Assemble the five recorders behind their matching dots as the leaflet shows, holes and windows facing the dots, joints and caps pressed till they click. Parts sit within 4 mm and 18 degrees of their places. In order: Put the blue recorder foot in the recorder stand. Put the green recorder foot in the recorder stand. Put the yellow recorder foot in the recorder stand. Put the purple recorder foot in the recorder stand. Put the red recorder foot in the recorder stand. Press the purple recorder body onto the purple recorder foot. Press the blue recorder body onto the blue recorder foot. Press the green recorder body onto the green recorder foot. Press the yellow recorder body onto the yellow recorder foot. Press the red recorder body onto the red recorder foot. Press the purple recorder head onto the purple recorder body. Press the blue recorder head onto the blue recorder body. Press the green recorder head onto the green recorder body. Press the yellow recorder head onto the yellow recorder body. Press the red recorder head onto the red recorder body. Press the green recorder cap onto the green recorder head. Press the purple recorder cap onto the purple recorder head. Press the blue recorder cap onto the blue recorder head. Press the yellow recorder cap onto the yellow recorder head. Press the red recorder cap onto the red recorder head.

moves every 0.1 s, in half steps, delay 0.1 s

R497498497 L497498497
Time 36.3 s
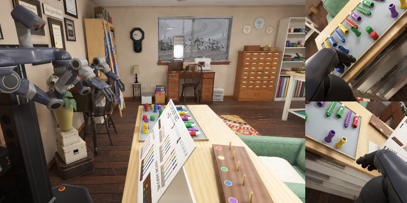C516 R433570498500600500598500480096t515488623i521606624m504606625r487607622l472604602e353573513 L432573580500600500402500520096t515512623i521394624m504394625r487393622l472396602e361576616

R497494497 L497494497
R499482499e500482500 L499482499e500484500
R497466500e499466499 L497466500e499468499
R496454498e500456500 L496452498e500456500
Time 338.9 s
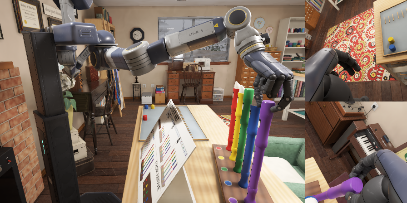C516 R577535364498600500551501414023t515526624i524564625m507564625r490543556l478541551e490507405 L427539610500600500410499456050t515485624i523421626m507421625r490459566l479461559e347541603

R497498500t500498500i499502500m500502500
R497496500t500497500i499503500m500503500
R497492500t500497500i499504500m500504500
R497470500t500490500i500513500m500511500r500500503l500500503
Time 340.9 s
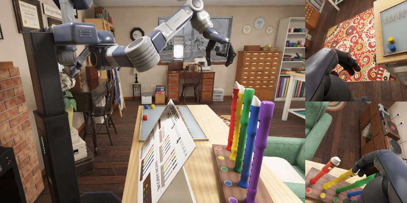C516 R568515445500600499595500468052t515513624i523580626m506580625r490540566l479540559e492503407 L427539610500600500410499456050t515485624i523421626m507421625r490459566l479461559e347541603

R468522614501470501500
R467526612501470501500
R468530611501470499500e531516529
R467534610501470499500e530514532
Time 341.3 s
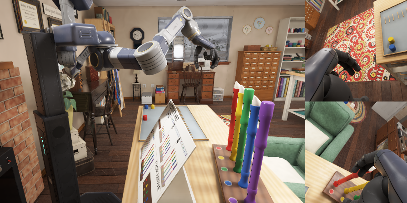C516 R561520470500600499600500491052t515513624i523580626m506580625r490540566l479540559e499507413 L427539610500600500410499456050t515485624i523421626m507421625r490459566l479461559e348541603

R462534608501468501500e532516536
R461536607501468501500e537516545
R461538607500470500500e533516546
R460540605501470499500e531516550
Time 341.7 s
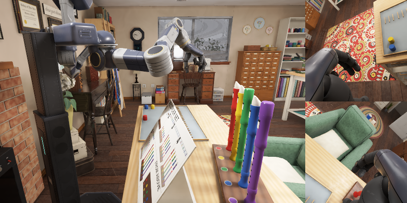C516 R554529494500600499599500515052t515513624i523580626m506580625r490540566l479540559e506510421 L427539610500600500410500456050t515485624i523421626m507421625r490459566l479461559e347541603

R458542604503470500500e530518552
R458544601501470501500
R457546600500470500500
R456546598501470499500
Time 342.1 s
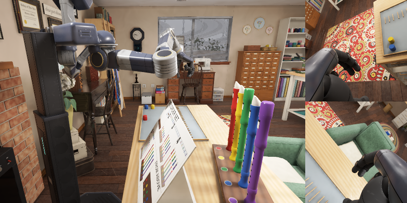C516 R545539518500600499593501537052t515513624i523580626m506580625r490540566l479540559e513514432 L427539610500600500410500456050t515485624i523421626m507421625r490459566l479461559e347541603

R453550598503470500500e520522564
R451550597501470501500e517522564
R451550594500470500500e514522567
R449552594501470499500e510524568
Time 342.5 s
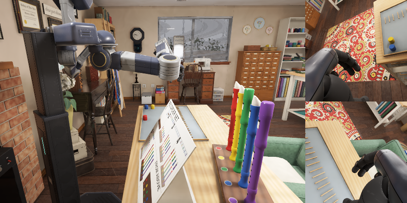C516 R535550540500600499582501558052t515513624i523580626m506580625r490540566l479540559e518519447 L427539610500600500410500456050t515485624i523421626m507421625r490459566l479461559e347541603

R447554592503470500500e506526567
R447556589503470500500e501526568
R446556588501470499500e497528569
R444558587500470500500e493528571
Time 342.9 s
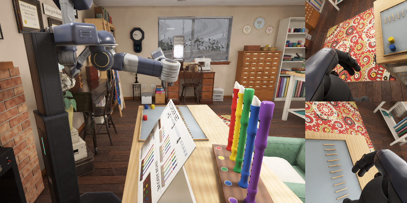C516 R524562561500600499566500575052t515513624i523580626m506580625r490540566l479540559e520524462 L427539611500600500410500456050t515485624i523421626m507421625r490459566l479461559e347541603

R443560585501470501500e487530573
R442562584503478500500e483528575
R442562581501486499500e479524576
R440562579e470526581
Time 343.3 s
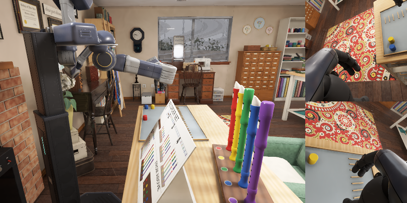C516 R512576580500600499550501586052t515513624i523580626m506580625r490540566l479540559e517530478 L427539611500600500410499456050t515485624i523421626m507421625r490459566l479461559e347541603

R439564578e463526583
R436568575503500500500e456526581
R438568571e450526578
R444564560e449524568
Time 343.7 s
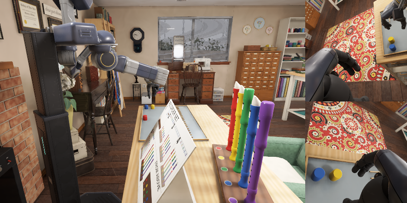C516 R498591598500600499548501588052t515513624i523580626m506580625r490540566l479540559e509535497 L427539611500600500410500456050t515485624i523421626m507421625r490459566l479461559e347541603

R452558549
R467548532
R481536515
R493518504
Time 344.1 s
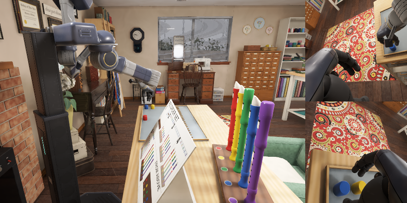C516 R488603608500600500548500588052t515513624i523580626m506580625r490540566l479540559e499540509 L427539611500600500410500456050t515485624i523421626m507421625r490459566l479461559e347541603

R499504499
hold
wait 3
R502498496
R504498496
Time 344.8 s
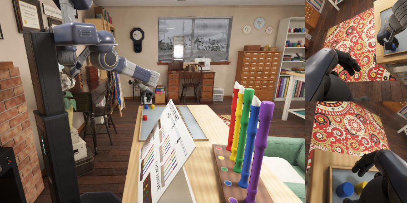C516 R488605608500600500549500587052t515513624i523580626m506580625r490540566l479540559e498541510 L427539611500600500410500456050t515485624i523421626m507421625r490459566l479461559e347541603

hold
R502498496
hold
hold
R499512496t500505500i500495500m500495500
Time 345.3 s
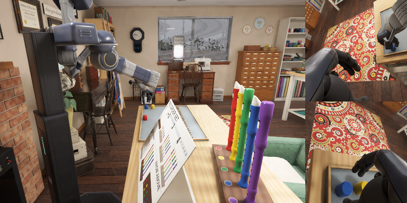C516 R489605608500600500549500587052t515513624i523580626m506580625r490540566l479540559e498541509 L427539611500600500410500456050t515485624i523421626m507421625r490459566l479461559e347541603

R499528496
R499534496t500505500i500495500m500495500
R500530497t500504500i500494500m500495500
R500522497t500504500i500494500m500495500
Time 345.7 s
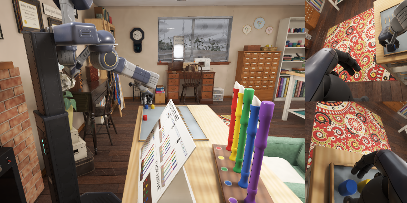C516 R488610608500600500549500587042t515518624i523575626m506575625r490540566l479540559e497543509 L427539611500600500410500456050t515485624i523421626m507421625r490459566l479461559e347541603

R497514497500500500500i500494500m500495500
R499508496t500504500i500494500m500495500e498496507
R500502497t499504500i500494500m500495500e500494506
R501500499t499504500i500494500m500495500
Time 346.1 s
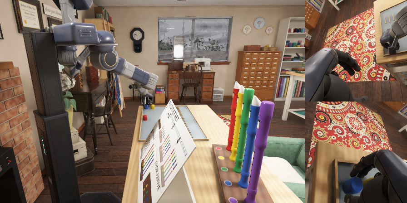C516 R488614608500600500549500587031t516522624i523568626m506569625r490540566l479540559e496544510 L427539611500600500410500456050t515485624i523421626m507421625r490459566l479461559e347541603

Rt500504500i500494500m500495500
Rt500501500i500498499m500499500
Rt501510498i500495498m500497498r500500499
R499498496t502519495i499492497m500493497r500500497l500500497
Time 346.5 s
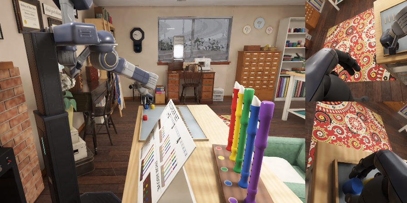C516 R488614608500600500549500587026t515523625i524563626m506565626r490540566l479540559e496544510 L427539611500600500410500456050t515485624i523421626m507421625r490459566l479461559e347541603

R500496497t503525493i498489497m500490496
R500490497t502523493i498488496r500500497
R500484497t502523493i498487496m499489496r500500497l501501498
R500472497l501501498
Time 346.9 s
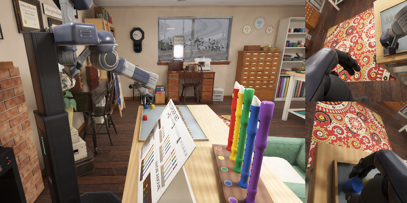C516 R488613608500600500549500587023t515526624i524563626m507565625r490540562l479540556e496544510 L427539611500600500410500456050t515485624i523421626m507421625r490459566l479461559e347541603

R500458497r500500497l501501498
R500448497l500500498
R502446496r500501497l500500498
R500452497
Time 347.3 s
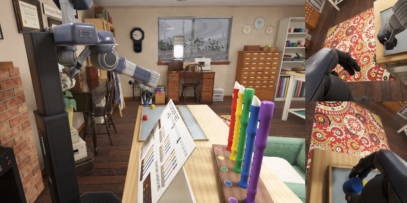C516 R488604608500600500549500587022t515526624i524563626m506564625r490540559l479541553e498541509 L427539611500600500410500456050t515485624i523421626m507421625r490459566l479461559e347541603

R500466497r500501498l500501498e507480504
R500482497
hold
Rr500502499
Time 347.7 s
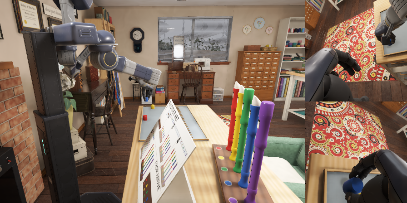C516 R488598608500600500549500587022t515526624i524563626m506564625r490541557l478541551e500538510 L427539611500600500410500456050t515485624i523421626m507421625r490459566l479461559e347541603

R500498497
R502496493
R510488479
R525480459
R538472439500502500500
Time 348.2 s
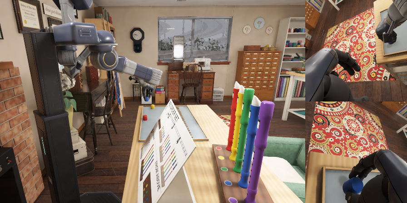C516 R490596605500600500549500587022t515526624i524563626m506564625r490543556l478542551e501538508 L427539611500600499410500456050t515485624i523421626m507421625r490459566l479461559e347541603

R548468420500504500500e545494429
R553466408501516501500e546492417
R557462401501528501500e536496419
R556462399499534501500e529498420
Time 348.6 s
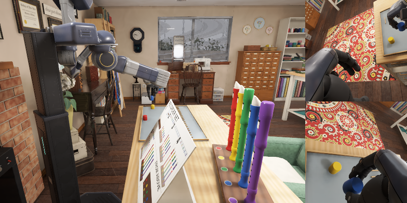C516 R501589588500600501556499583022t515526624i524563626m506564625r490543556l478542551e511537492 L427539611500600500410500456050t515485624i523421626m507421625r490459566l479461559e347541603

R554462398499534501500e521498421
R554462398501534501500e517494420
R554460398501536501500e512494420
R553460396500536500500e507492421
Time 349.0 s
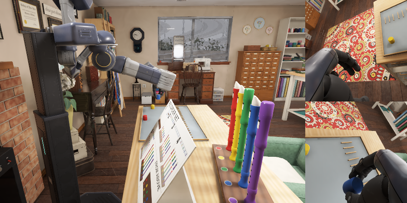C516 R513581566499600502576499565022t515526624i524563626m506564625r490543556l478542551e516537473 L427539611500600500410500456050t515485624i523421626m507421625r490459566l479461559e347541603

R550462396500534500500e503490422
R550462396500534500500e497490422
R550460396500536500500e493490423
R549460395500536500500e489488428
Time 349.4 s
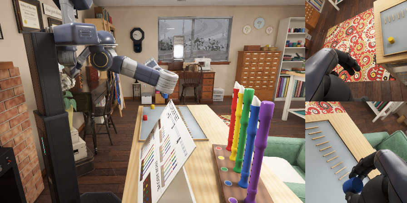C516 R524573543500600504590498543022t515526624i524563626m506564625r490543556l478542551e516535455 L427539610500600500410500456050t515485624i523421626m507421625r490459566l479461559e347541603

R549460395499534501500e484488429
R547460396499534501500e482488432
R546462395500536500500e479486434
R546462395500536500500e476486437
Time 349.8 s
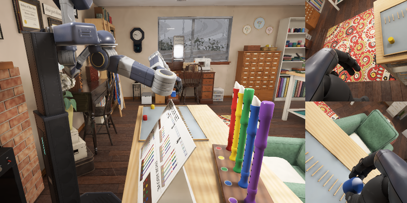C516 R534564520501600504598499518022t515526624i524563626m506564625r490543556l478542551e512533438 L427539610500600500410500456050t515485624i523421626m507421625r490459566l479461559e347541603

R545460396500534500500e473484440
R542460396499534499500e473482446
R542460396499534499500e473482451
R543460395500534500500e471484456
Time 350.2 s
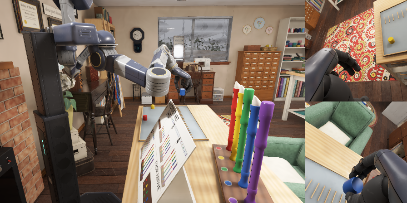C516 R544556497502600504600498491022t515526624i524563626m506564625r490543556l478542551e506530424 L427539610500600500410500456050t515485624i523421626m507421625r490459566l479461559e347541603

R542460393500534500500e471482458
R540462395499534499500e474478464
R539462396499534499500e477480470
R538462395499536499500e478476471
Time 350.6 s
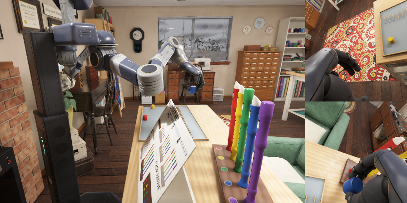C516 R554547474503600503594498466022t515526624i524563626m506564625r490543556l478542551e499526414 L427539610500600500410500456050t515485624i523421626m507421625r490459566l479461559e347541603

R538460392499536499500
R538460392497534500500
R536462393499534501500
R535462395499534499500e489470486
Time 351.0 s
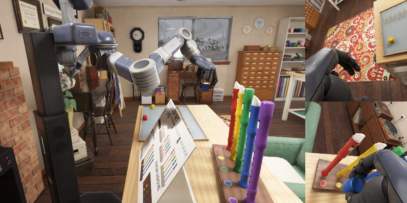C516 R562539450503600502582498442022t515526624i524563626m506564625r490543556l478542551e494521409 L427539610500600500410500456050t515485624i523421626m507421625r490459566l479461559e348541603

R533462393499534499500e493464490
R532464392497534500500e499464496
R532464392497534500500e503466500
R531466390497534500500e504468502
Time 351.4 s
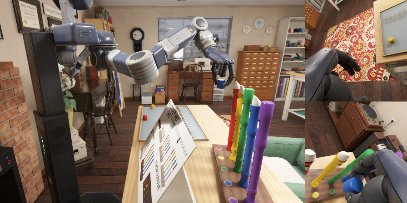C516 R570531426503600500564498423022t515526624i524563626m506564625r490543556l478542551e492514406 L427539610500600500410500456050t515485624i523421626m507421625r490459566l479461559e348541603

R531466390499534499500e511464509
R529470389497534500500e517462514
R526474392497534500500e519466520
R520484400497530500500e521468522
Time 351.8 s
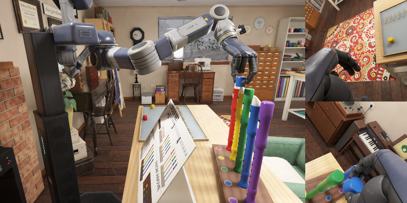C516 R577524401502600499541498409022t515526624i524563626m506564625r490543556l478542551e494506408 L427539610500600500410500456050t515485624i523421626m507421625r490459566l479461559e347541603

R516494413497526500500i497486495m500490496r499501500
R511508439499514499500
R505520465
R500516486
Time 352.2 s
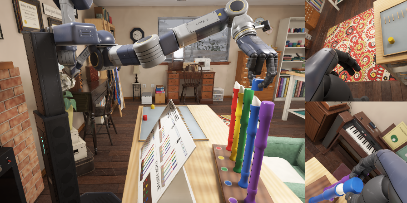C516 R580524385501600498527498404023t515526624i523563626m506564625r490543556l478542551e498501412 L427539610500600500410499456050t515485624i523421626m507421625r490459566l479461559e348541603

hold
R499498501499500499500
hold
hold
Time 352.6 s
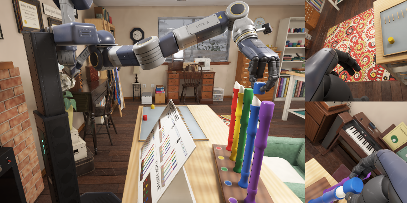C516 R581526383502600498527497404023t515526624i523563626m506564625r490543556l478542551e498503412 L427539610500600500410499456050t515485624i523421626m507421625r490459566l479461559e347541603

R497502503503500500500
R496506504506500500500
R494512503
R496518501
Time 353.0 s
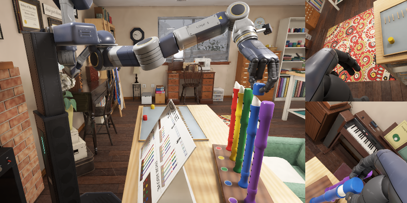C516 R581527384502600500527500404023t515526624i523563626m506564625r490543556l478542551e498503412 L427539610500600500410499456050t515485624i523421626m507421625r490459566l479461559e348541603

R497522500
R497522500
R497520500
R496516498
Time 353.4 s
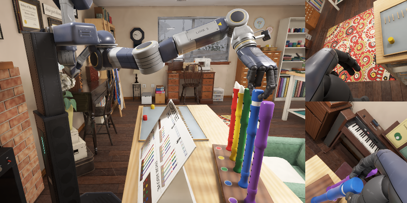C516 R581532384502600500527500404023t515526624i523563626m506564625r490543556l478542551e497506411 L427539610500600500410499456050t515485624i523421626m507421625r490459566l479461559e348541603

R496508498
hold
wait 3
R493498501
hold
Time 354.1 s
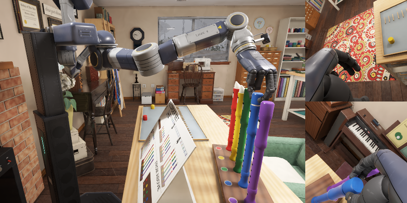C516 R581534384502600500527500404023t515526624i523563626m506564625r490543556l478542551e497508411 L427539610500600500410499456050t515485624i523421626m507421625r490459566l479461559e348541603

hold
Rt501523493i499487496
hold
Rt501525492i498486495m500489496
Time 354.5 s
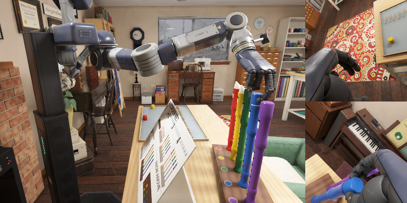C516 R580534384502600500527500404023t515526624i523563626m506564625r490543556l478542551e497508410 L427539610500600500410499456050t515485624i523421626m507421625r490459566l479461559e348541603

R496500501t503530489i497483494m500487495
R497502500t503531489m500486494
R497508500
R497512500
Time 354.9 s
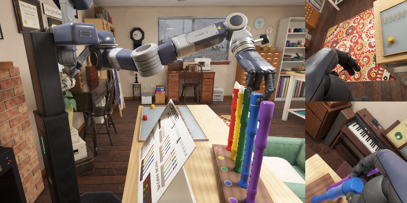C516 R580535384502600500527500404022t514526624i524563626m506564625r490543556l478542551e497508410 L427539610500600500410499456050t515485624i523421626m507421625r490459566l479461559e348541603

R497514500
R497518500
R497522500t505531488
R499522499
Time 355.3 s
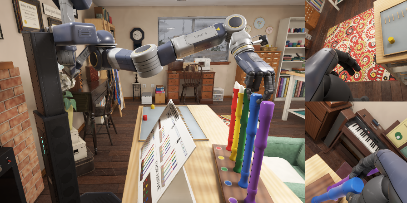C516 R580536385502600499527499404022t513526624i523562626m507564625r490543556l478542551e496509410 L427539611500600500410500456050t515485624i523421626m507421625r490459566l479461559e348541603

R500522497
hold
R501516499
R500508500
R499502499
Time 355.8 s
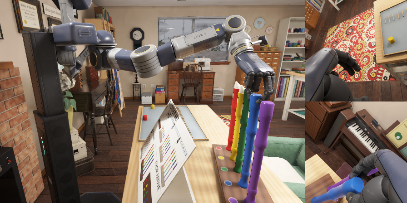C516 R580536384502600499527498404022t514526624i524562626m507564625r490543556l478542551e496510410 L427539611500600500410500456050t515485624i523421626m507421625r490459566l479461559e348541603

R499496499
R499492499
R497490500
R494490500
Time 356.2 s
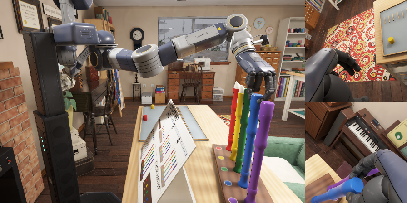C516 R580535384501600500527500404022t514526624i524563626m507564625r490543556l478542551e497509410 L427539610499600500410499456050t515485624i523421626m507421625r490459566l479461559e348541603

hold
hold
R497496500t506531488
Rt505527491i498485495m499488495
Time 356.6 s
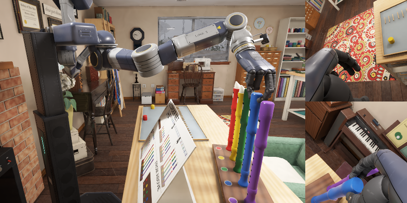C516 R580534384502600500527499404022t514526624i524563626m507564625r490543556l478542551e497509410 L427539610500600500410499456050t515485624i523421626m507421625r490459566l479461559e347541603

R497500500t501512497i499494498m500495498
R496504501t498500500i499500500m500501500
R496504501t498498500i499502500m500502500
Rt499497500i500503500m500503500
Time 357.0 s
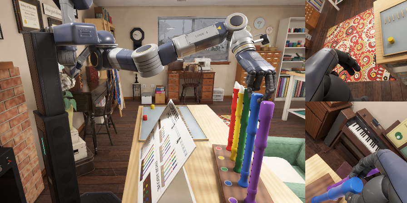C516 R580535384502600500527500404024t515525624i524564626m507565625r490543556l478542551e497509410 L427539610500600500410499456050t515485624i523421626m507421625r490459566l479461559e348541603

R496496498t500497500i500504500m500504500
R497494500t501492500i500511500m500510500r500498503l500500502
R497474500t501490500i500514499m500512500r500499503l500499503
R496452501t501493500r500498506l501497504e503464506
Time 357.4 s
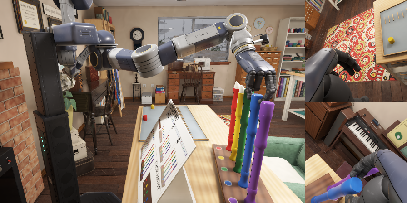C516 R580535384502600500527500404035t514520624i523570626m507571625r490543557l478542552e497509410 L427539610500600500410499456050t515485624i523421626m507421625r490459566l479461559e348541603

R487446527500490500500r500499504l501498505e493470496
R476454556499480501500i500501500r500500504l500500503
R467474581496470501500r500500502l500500503
R461496598494460503500r500500502
